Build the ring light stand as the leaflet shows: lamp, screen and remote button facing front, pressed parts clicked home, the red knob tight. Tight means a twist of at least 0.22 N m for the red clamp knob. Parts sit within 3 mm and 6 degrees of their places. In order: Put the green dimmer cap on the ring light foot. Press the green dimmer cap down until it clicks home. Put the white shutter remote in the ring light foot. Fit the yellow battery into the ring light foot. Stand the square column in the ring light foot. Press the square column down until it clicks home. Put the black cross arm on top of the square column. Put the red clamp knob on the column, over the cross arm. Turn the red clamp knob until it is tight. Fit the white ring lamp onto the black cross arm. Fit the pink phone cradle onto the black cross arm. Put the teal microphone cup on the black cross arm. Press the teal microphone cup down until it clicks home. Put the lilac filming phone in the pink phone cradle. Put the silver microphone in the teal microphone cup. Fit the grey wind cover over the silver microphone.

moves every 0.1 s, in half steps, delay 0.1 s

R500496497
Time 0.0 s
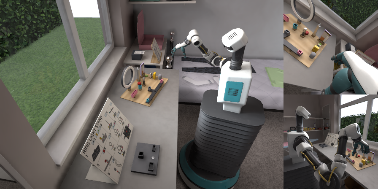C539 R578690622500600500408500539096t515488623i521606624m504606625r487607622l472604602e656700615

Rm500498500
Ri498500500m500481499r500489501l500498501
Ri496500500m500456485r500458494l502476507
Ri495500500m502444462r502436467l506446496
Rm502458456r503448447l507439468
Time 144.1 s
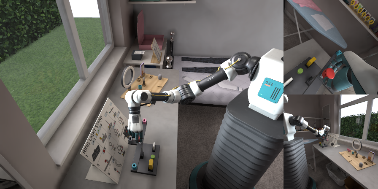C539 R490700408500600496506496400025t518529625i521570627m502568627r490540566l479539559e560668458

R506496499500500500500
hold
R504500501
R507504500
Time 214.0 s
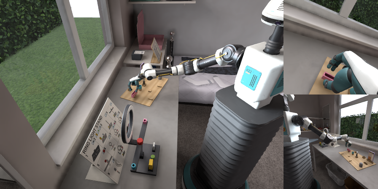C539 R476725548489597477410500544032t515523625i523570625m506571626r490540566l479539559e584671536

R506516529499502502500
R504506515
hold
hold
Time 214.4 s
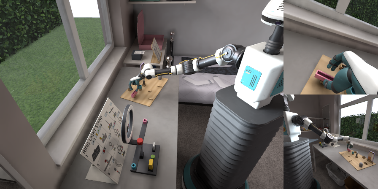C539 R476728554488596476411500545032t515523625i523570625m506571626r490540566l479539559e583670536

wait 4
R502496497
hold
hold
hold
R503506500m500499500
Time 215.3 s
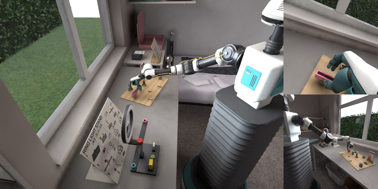C539 R476728554488596477411500545032t515523625i523570625m506571626r490540566l479539559e583670536

R503518500501500498500
R501524498
R501522498
R502518497
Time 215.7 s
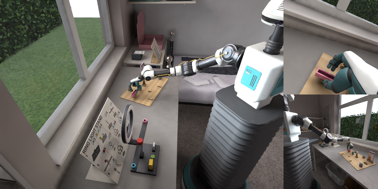C539 R476734554489597477411500545032t515523625i523570625m506570626r490540566l479539559e581671532

R504512498
R504504498
R504500498
hold
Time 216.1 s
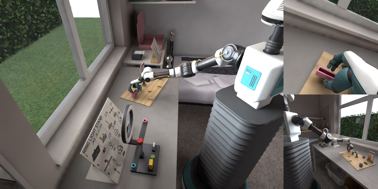C539 R476736554489597477411500545032t515523625i523570625m506570626r490540566l479539559e580672531

hold
Rt501510500i498493500m498492500
Rt501516500i498491501m498488501
Ri498491501m498488500
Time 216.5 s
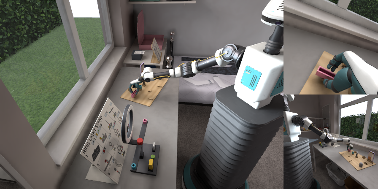C539 R476736554489597477411500545018t516531625i522565626m504563626r490540566l479539559e580672530

Ri499490499m500492499
Rt500510498i499490498m500490497
Rt500516496i499486497m501487495
Rt500522492i499486496m501485493
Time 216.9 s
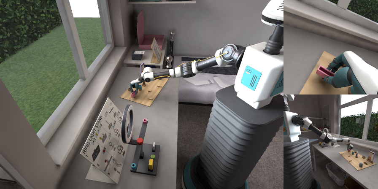C539 R476736554489597477411500545012t516532626i521560626m504558627r490540566l479539559e580672531

Rt500524491i499485495m501484491
R505496496t499526491m501483490
Rt499530489
hold
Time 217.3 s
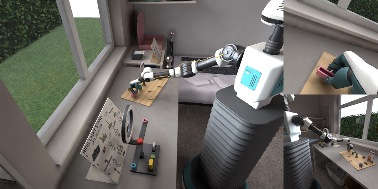C539 R476736554488597477411500545010t515531626i521558627m500556625r490540566l479539559e580672531

hold
hold
R504482498
R504468498
R503460500
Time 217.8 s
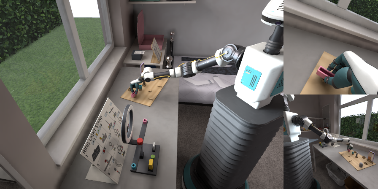C539 R476735554489597477411501545010t515531626i520558627m500556625r490540566l479539559e580672531

R504462498
R503464482
R504470464500496500500
R502470440500494500500
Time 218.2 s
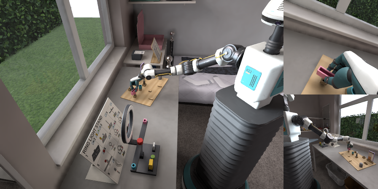C539 R476728553489597477411500545010t515531626i520558627m500556625r490540566l479539559e583670536

R503466421500492500500
R506462403498490499500
R509460395498490499500
R510458394498490499500
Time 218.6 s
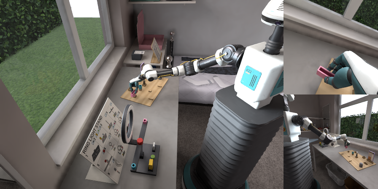C539 R477722537490597476408500540010t515531626i520558627m500556625r490540566l479539559e586673536

R512456395500488500500
R515454397500488500500
R518450397498490499500
R524450402498490499500
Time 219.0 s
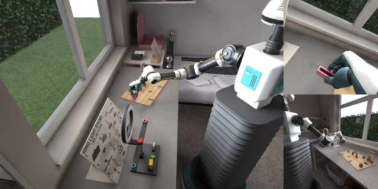C539 R480712512492597476405501532010t515531626i520558627m500556625r490540566l479539559e586679528

R529448405498488499500
R532446405498488499500
R535448404498490499500
R534452401500490500500
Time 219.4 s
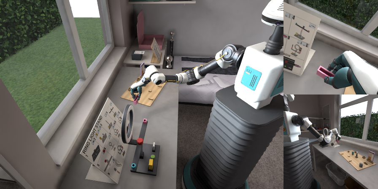C539 R486701491495596474403501524010t515531626i520558627m500556625r490540566l479539559e585684518

R533456400500490500500
R531460396498488499500
R527464394498488499500
R523470396500490500500
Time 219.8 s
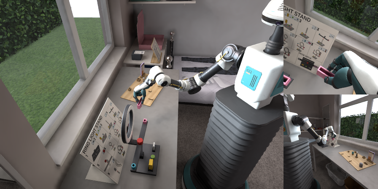C539 R492693473497596473402502518010t515531626i520558627m500556625r490540566l479539559e583689502

R523474400501490498500
R520482414501492498500
R516488430498492499500
R511498451
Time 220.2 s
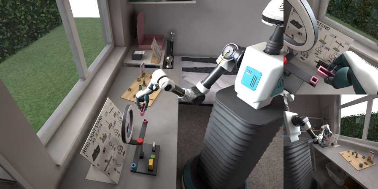C539 R496689451499596474401502511010t515531626i520558627m500556625r490540566l479539559e583689477

R507508470
R505508486500498500500
hold
hold
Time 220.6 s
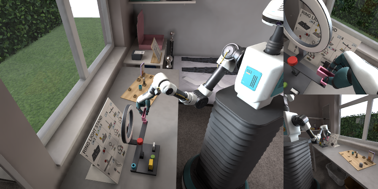C539 R497690444501596473400503508010t515531626i520558627m500556625r490540566l479539559e585689470

hold
hold
R503500500497500500500
R502504501494500501500
R503504502493498503500
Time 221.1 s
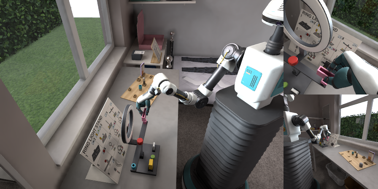C539 R497690444501596472400503508010t515531626i520558627m500556625r490540566l479539559e585689471

R503504502493498503500
R503504500
R504506498497500500500
R504508498
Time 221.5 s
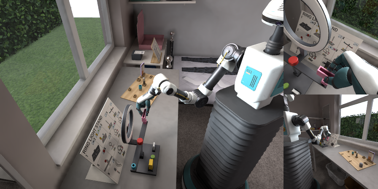C539 R497692444500595468400502507010t515531626i520558627m500556625r490540566l479539559e586691474

R503506500
R503506500
R503506500
hold
